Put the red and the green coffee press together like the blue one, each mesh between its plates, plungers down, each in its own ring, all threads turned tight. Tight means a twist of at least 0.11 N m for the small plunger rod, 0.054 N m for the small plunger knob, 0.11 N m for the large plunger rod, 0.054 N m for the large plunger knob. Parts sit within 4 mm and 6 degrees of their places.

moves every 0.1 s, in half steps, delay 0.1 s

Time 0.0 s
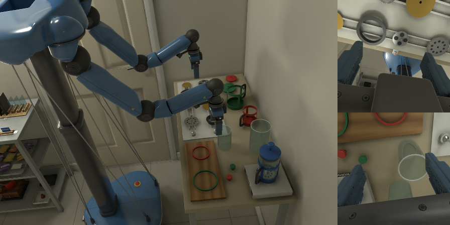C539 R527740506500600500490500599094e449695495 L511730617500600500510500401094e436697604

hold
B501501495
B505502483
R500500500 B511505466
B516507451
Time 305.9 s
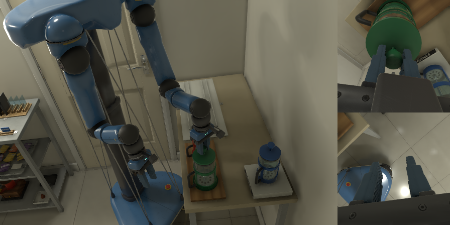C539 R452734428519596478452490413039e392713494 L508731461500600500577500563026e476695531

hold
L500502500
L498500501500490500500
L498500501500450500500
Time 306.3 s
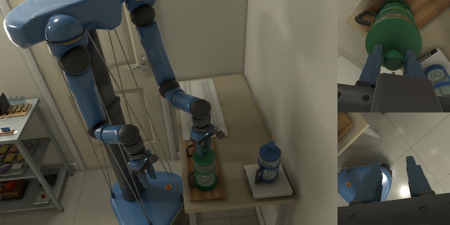C539 R452734428519596478452490413039e392713494 L508732461500600500577500563036e476695532

L500498500500408500500
L500498500500390500500
L500498500500386500500
L500500500500386500500
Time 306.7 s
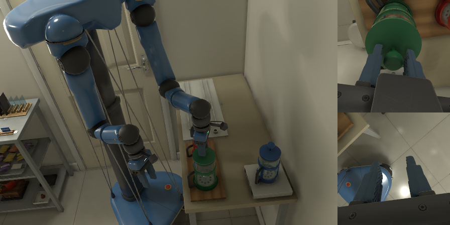C539 R452734428519596478452490413039e392713494 L508731461500600500509500600036e476695531

L500500500500386500500
L500498500500386500500
L501498502500386500500
L501498502500386500500
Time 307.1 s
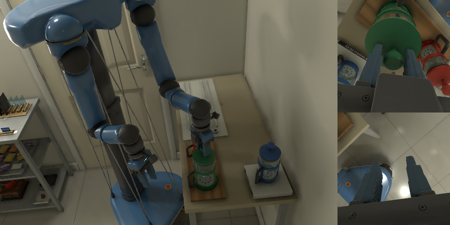C539 R452734428519596478452490413039e392713494 L508731461500600500430500571036e476695531

L500500500500386500500
L500500500500386500500
L498498501500384500500
L498498501500384500500
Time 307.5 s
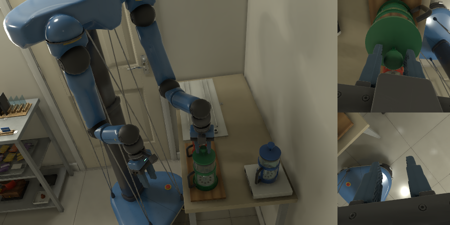C539 R452734428519596478452490413039e392713494 L508731462500600500400500491036e476695531

L500500500500386500500
L500500500500386500500
L500498500500386500500
L500498500500386500500
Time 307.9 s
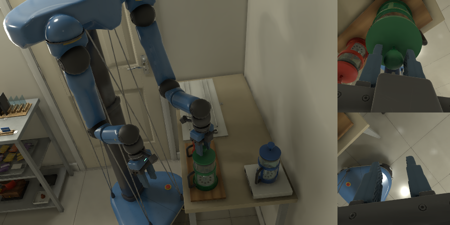C539 R452734428519596478452490413039e392713494 L508731462500600500434500425036e476695531

L500498500500386500500
L500500500500386500500
L500500500499386498500
L500498500499386498500
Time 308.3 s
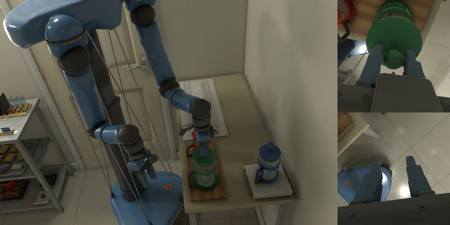C539 R452734428519596478452490413039e392713494 L508731461500600500526500403036e476695531

L498498501500384500500
L500498500500386500500
L501500502500394500464
L501500502500434500500
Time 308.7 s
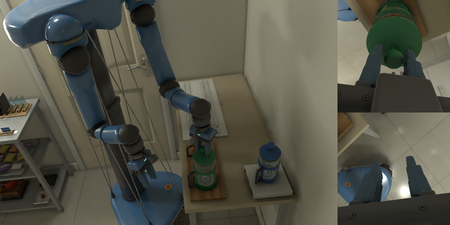C539 R452734428519596478452490413039e392713494 L508731461500600500590500456036e476695531

L500500500500476500500
hold
L498500501
hold
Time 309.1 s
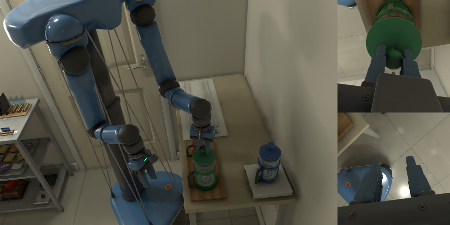C539 R452734428519596478452490413039e392713494 L508731462500600500594500466026e476695531

hold
hold
L500502500500550500500
L500506500500598500500
L500506500500614500500
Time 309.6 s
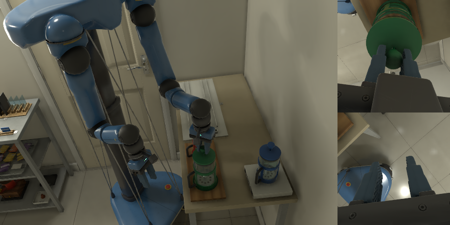C539 R452734428519596478452490413039e392712494 L508731461500600500576500435026e476695531

L500506500500614500500
L500506500501614502500
L500506500501616502500
L498506501501616502500
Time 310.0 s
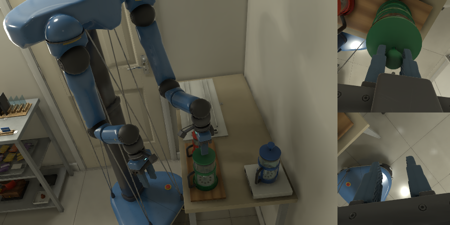C539 R452734428519596478452490413039e392712494 L508731461500600500499500400026e476695531

L498506501500616500500
L499506503500614500500
L501506502501614502500
L500506500501616502500
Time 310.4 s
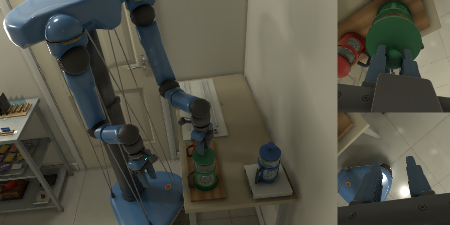C539 R452734428519596478452490413039e392713494 L508731461500600500423500437026e476695531

L498506501500616500500
L498506501500616500500
L501506502503614501500
L501506502503614501500
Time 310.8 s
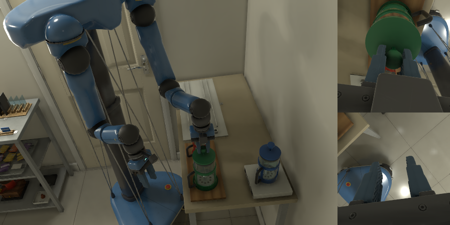C539 R452734428519596478452490413039e392713494 L508731461500600500402500519026e476695531

L499506503500616500500
L498506501500616500500
L500506500500616500500
L501506502501614502500
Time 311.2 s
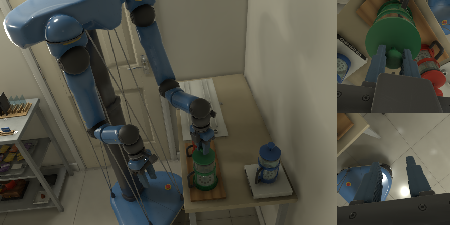C539 R452734428519596478452490413039e392713494 L508731461500600500452500588026e476695531

L501506502501614502500
L500506500500616500500
L500506500500616500500
L498506501500616500500
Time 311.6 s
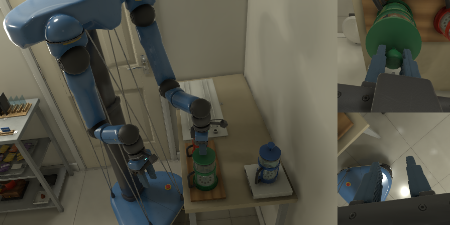C539 R452734428519596478452490413039e392713494 L508731461500600500536500593026e476695531

L501506502500608500510
L501506502500566500500
hold
L500506500502504499500
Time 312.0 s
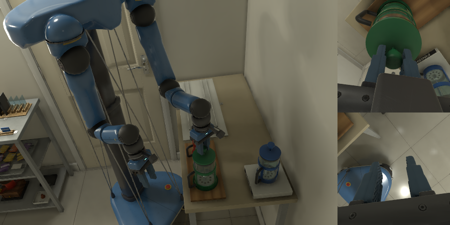C539 R452734428519596478452490413039e392713494 L508732462500600500577500563036e476695532

hold
L500498500500500500500
L498498501500492500500
L498498501500452500500
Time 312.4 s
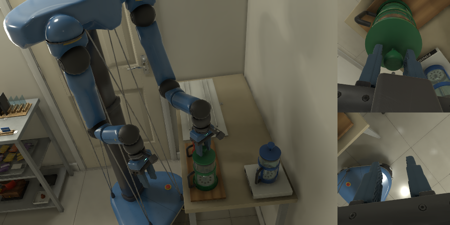C539 R452734428519596478452490413039e392713494 L508732461500600500576500565036e476695531

L500498500500408500500
L502500499500388500500
L500500500500386500500
L501498502500386500500
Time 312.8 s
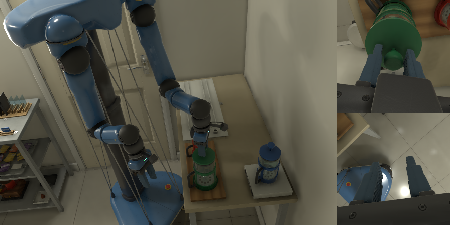C539 R452734428519596478452490413039e392713494 L508732461500600500509500600036e476695531

L501498502500386500500
L498500501499386498500
L498500501499384498500
L500498500500386500500
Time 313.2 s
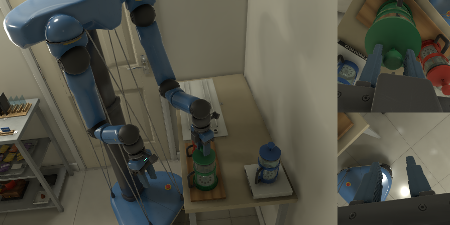C539 R452734428519596478452490413039e392713494 L508732462500600500429500571036e476695532

L502498499500386500500
L500500500500386500500
L500500500500386500500
L500498500500386500500
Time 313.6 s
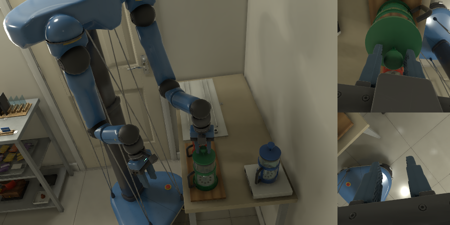C539 R452734428519596478452490413039e392713494 L508731461500600500400500491036e476695531

L500498500500386500500
L498498501500384500500
L498498501500384500500
L500500500500386500500
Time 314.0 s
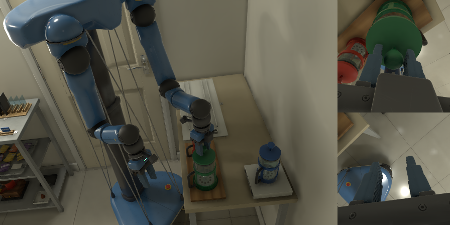C539 R452734428519596478452490413039e392713494 L508731462500600500443500418036e476695531

L500500500500386500500
L500500500499386498500
L500498500499386498500
L500498500500386500500
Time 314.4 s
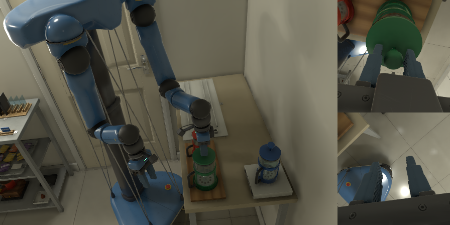C539 R452734428519596478452490413039e392713494 L508731461500600500527500404036e476695531

L500498500500386500500
L500500500500386500500
L498500501500394500464
L501500502499434498500
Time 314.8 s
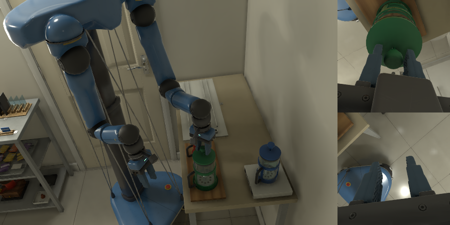C539 R452734428519596478452490413039e392713494 L508731461500600501590500456036e476695531

hold
L498500501500498500500
hold
hold
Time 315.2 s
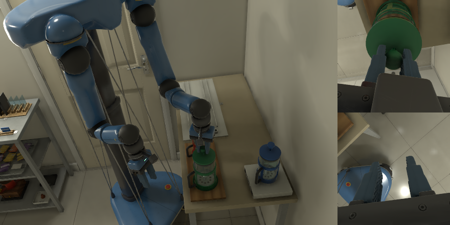C539 R452734428519596478452490413039e392713494 L508731462500600500594500465026e476695531

L500498500
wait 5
L498496501
hold
hold
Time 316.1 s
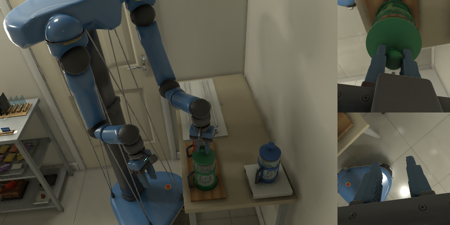C539 R452734428519596478452490413039e392713494 L508731462500600500594500465026e476695531

hold
L500502500500548500500
L500504500500596500500
L498502501501612502500
L498502501501614502500
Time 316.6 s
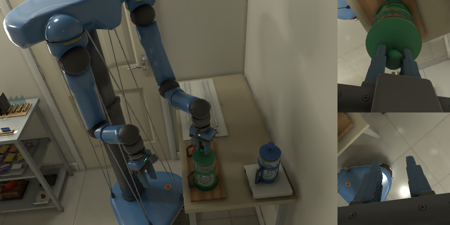C539 R452734428519596478452490413039e392712494 L508731461501600500568500427026e476695531

L500502500501614502500
L500502500501614502500
L499502503501614502500
L499502503500614500500
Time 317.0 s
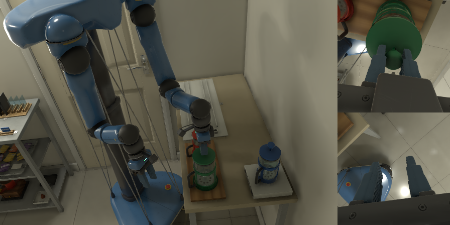C539 R452734428519596478452490413039e392712494 L508731461500600500498500400026e476695531

L498502501500616500500
L500502500502614499500
L500502500502614499500
L500504500500614500500
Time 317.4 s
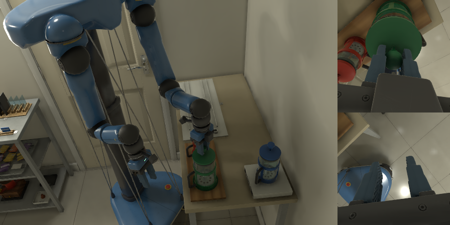C539 R452734428519596478452490413039e392713494 L508731461500600500416500446026e476695531

L501504502500614500500
L501508502502614499500
L500512500502614499500
L501516502502616499500
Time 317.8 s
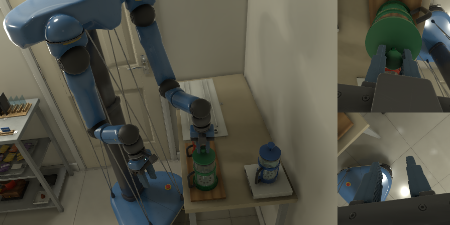C539 R452733428519596478452490413039e392712494 L508731461500600500404500530026e476695531

L501520502500616500500
L501522502500614500500
L501524502502614499500
L501526502503616501500
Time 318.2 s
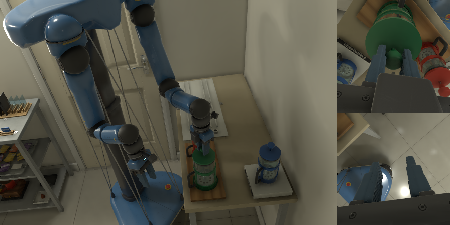C539 R451733428519596478452490413039e392712494 L508731461501600499462501592026e476695531

L501524502503616501500
L501522502503616501500
L499522503503614501500
L499522503503606501500
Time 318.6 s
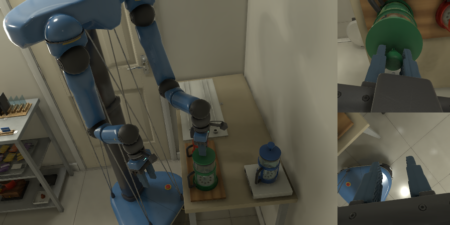C539 R451733428519596478452490413039e392712494 L508732461501600499546500589026e476695531

L499522503503568501500
hold
hold
hold
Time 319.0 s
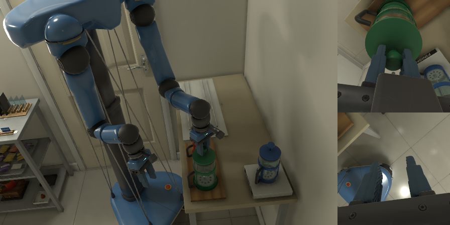C539 R451733428519596478452490413039e392712494 L508732461501600499577500564026e476695531

L499516503501502502500
L499510503
L501506502
L501502502503500501510
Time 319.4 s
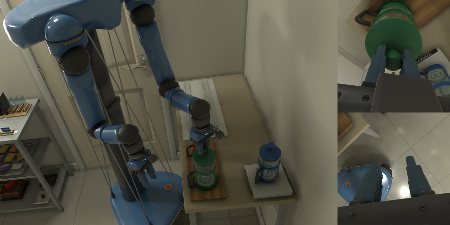C539 R452734428519596478452490413039e392713494 L508732461501600499578500563026e476695532

L498500501
hold
hold
L501500502
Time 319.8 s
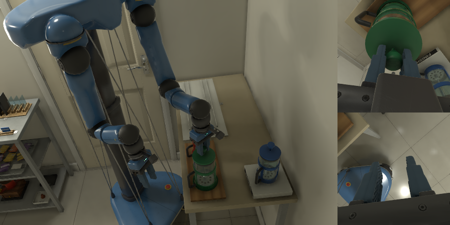C539 R452733428519596478452490413039e392713494 L508732462500600500578500563026e476695532

hold
hold
hold
L500500500500490500500
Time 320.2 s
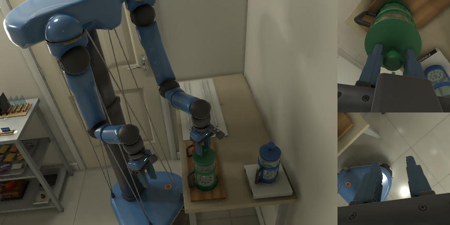C539 R452733428519596478452490413039e392713494 L508732462500600500578500563036e476695532

L500498500500450500500
L500498500500406500500
L500498500500386500500
L500498500500382500500
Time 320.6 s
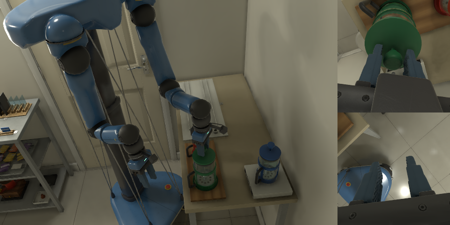C539 R452734428519596478452490413039e392713494 L508732462500600500529500596036e476695531

L500498500500382500500
L498498501500382500500
L498498501500382500500
L500498500500384500500
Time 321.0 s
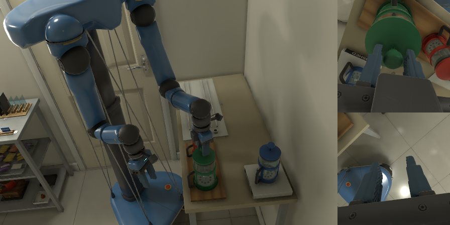C539 R452734428519596478452490413039e392713494 L508731462500600500443500582036e476695531

L500498500500384500500
L500498500500390500464
L500498500500432500500
L500500500500476500500
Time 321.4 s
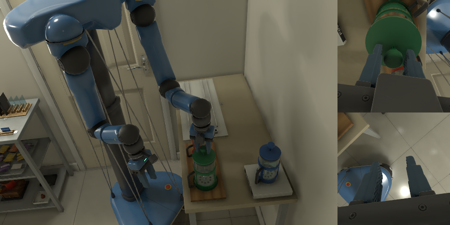C539 R452734428519596478452490413039e392713494 L508731462500600500403500523036e476695531

hold
hold
hold
hold
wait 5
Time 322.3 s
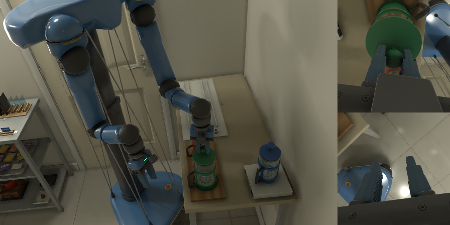C539 R452734428519596478452490413039e392713494 L508731462500600500402500521026e476695531

L500508500500550500500
L500514500500600500500
L499520503500618500500
L499528503500620500500
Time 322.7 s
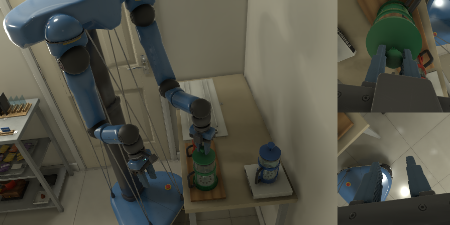C539 R451733428519596478452490413039e392712494 L508731461500600499431501572026e476695531

L499530503502618499500
L499532503503620501500
L499530503503620501500
L499528503503620501500
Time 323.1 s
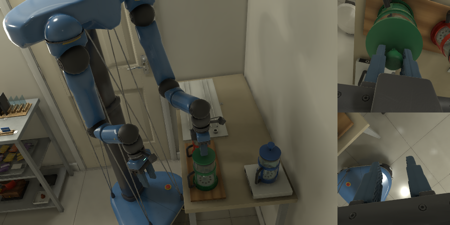C539 R451733428519596478452490413039e392712494 L508732461500600499501501600027e476695532

L499524503504620500500
L499522503503612501500
L499520503503570501500
L499520503503526501500
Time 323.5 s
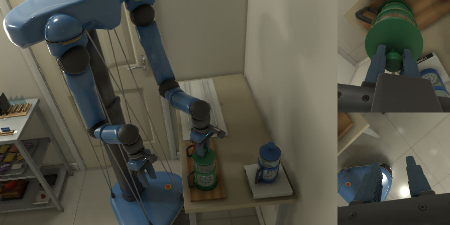C539 R451733428519596478452490413039e392713494 L508733461501600499576500565026e476695532

hold
hold
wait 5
L502510504
L500502504501500502513
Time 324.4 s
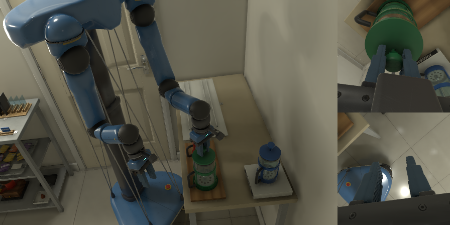C539 R451733428519596478452490413039e392713494 L508733461501600500578500563026e476695532

L501502502
hold
hold
hold
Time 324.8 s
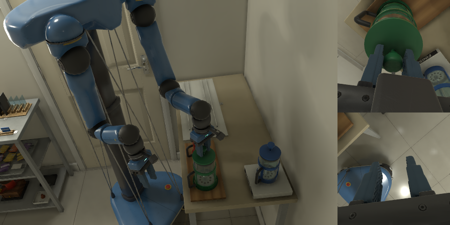C539 R452734428519596478452490413039e392713494 L508733461500600500577500563039e476696532

L498498501
L503498496
L517496477
L531490461499500498500
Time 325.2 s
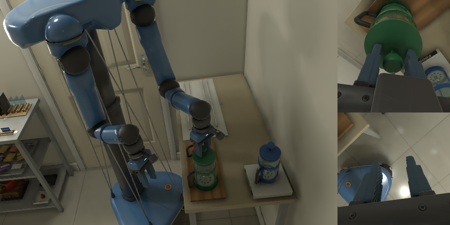C539 R452733428519596478452490413039e392713494 L509733461500600500578500563039e477694530

L529464469489492492500
L519436492476484483500
L509424525469482480500
L499420550466480479531
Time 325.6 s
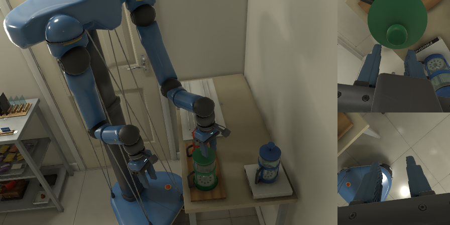C539 R452734427519596479452490413039e392713494 L514723456509599488573502569039e477696532

L496428574466480482500
L496442592469482484500
L497460606474484489500
L497472610477488491500
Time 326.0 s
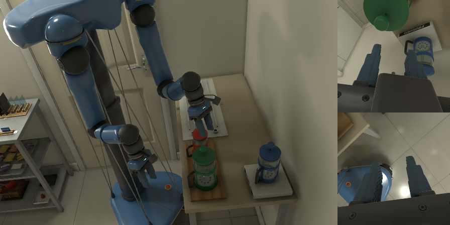C539 R452733428519596478452490413039e392713494 L513708473524591467563511577054e470706551

L494482609485492492500
L493490607488494495500
L493498590494496497500
L494500566497498499500
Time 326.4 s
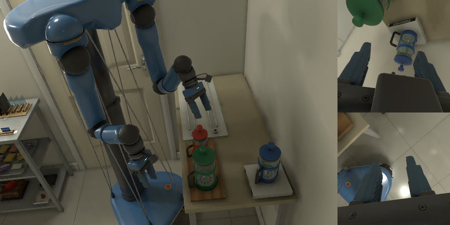C539 R452734428519596478452490413039e392713494 L512705497531585458559518579070e462712570

L495502539
hold
hold
hold
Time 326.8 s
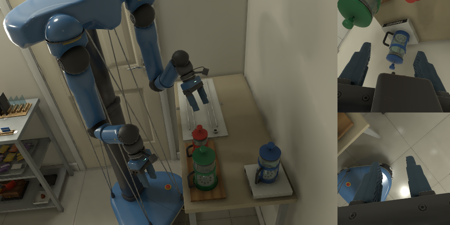C539 R452733428519596478452490413039e392713494 L511705504531585457559518579070e459712573

hold
hold
L499498503
hold
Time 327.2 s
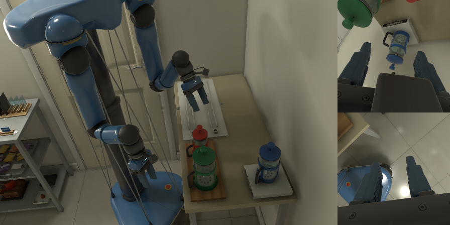C539 R452734428519596478452490413039e392713494 L511705503531585458559518579070e460712573

hold
hold
hold
L500500500
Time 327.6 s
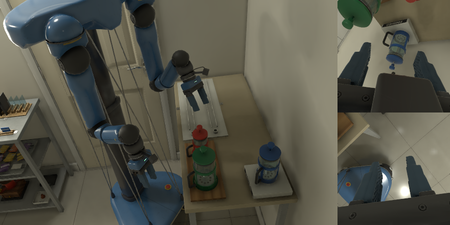C539 R452734428519596478452490413039e392713494 L512705504531585458559518579070e460712573

hold
hold
hold
hold
